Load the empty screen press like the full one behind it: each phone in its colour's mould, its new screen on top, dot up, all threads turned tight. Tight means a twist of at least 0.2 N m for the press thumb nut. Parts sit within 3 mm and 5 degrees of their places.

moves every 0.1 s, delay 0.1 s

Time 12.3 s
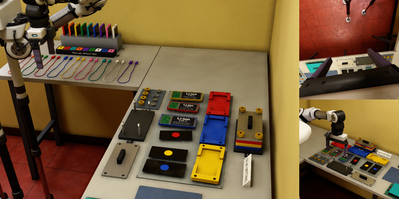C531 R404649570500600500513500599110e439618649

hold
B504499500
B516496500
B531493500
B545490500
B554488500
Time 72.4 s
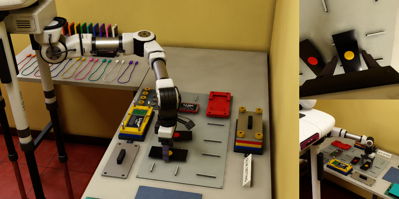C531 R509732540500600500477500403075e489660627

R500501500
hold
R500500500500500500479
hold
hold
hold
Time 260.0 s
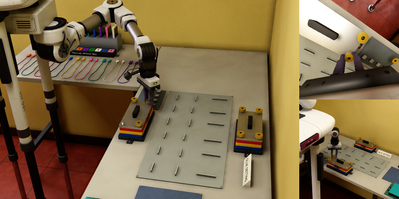C531 R492719609500600500467500595024e454645689

R500500499500557500500
R500500499499557500500
R500500499499553500500
R500500499500535499500e500507501
hold
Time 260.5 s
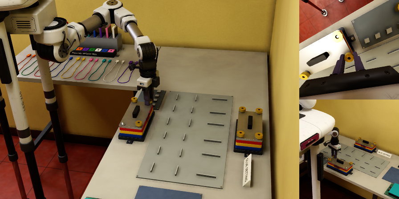C531 R492719609500600500558500582027e453647689

R500500499500503500500
hold
hold
R500500499499500500510
hold
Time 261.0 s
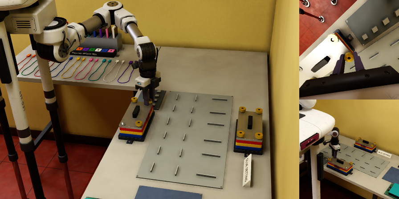C531 R492719609500600500562500578026e453647690

hold
R500500499500500500500
hold
hold
hold
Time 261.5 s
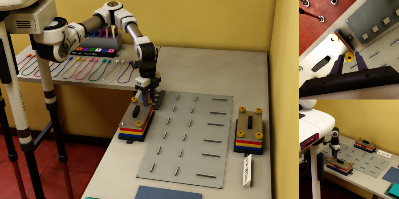C531 R492719608501600500562500578036e454647689

hold
R500494500
R499487501500497500500
R499478505500483500500
R499473511500468500500
R498480527500458501500
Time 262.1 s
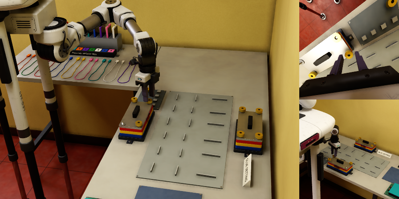C531 R492711611501600500543500590036e451643691

R496491543500454501500
R496499553500452500500
R496500554500451500500
R496500553500451501500
R496501553500452501500
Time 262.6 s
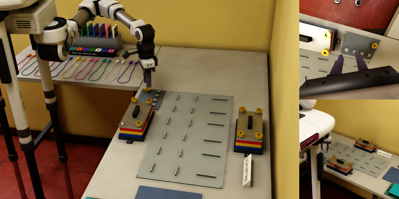C531 R490709636500600500459500591036e429639701

R496503552500451500500
R496507548501450500500
R497517539501449500500
R499528528500450500500
R499535515500455500500
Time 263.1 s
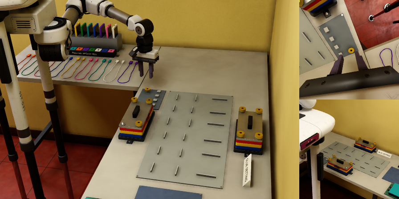C531 R489716658500600500403500525036e414639705

R499536506500462500500
R500528501500474500500
R500518500500486500500
R500509499500495500500
hold
